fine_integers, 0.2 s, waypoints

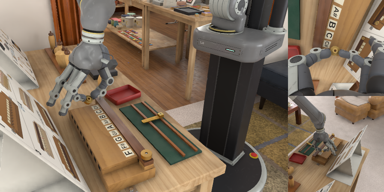R 714 -77 89, 17 -4 -98, 99 -1 17, 18, tips 0 -25 158, 30 96 175, 0 17 161, -30 100 174. Camera 1088 528 476, -63 -62 -48, -71 71 1
71401,-7681,8887,21328,20944,1370,1839,0,-2450,15776,3034,9586,17543,0,1719,16060,-3034,10037,17410

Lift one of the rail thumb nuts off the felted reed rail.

71632,-7156,8672,15848,23614,-26,347,0,-1801,15470,3034,9559,17547,0,673,15469,-3034,9815,17505
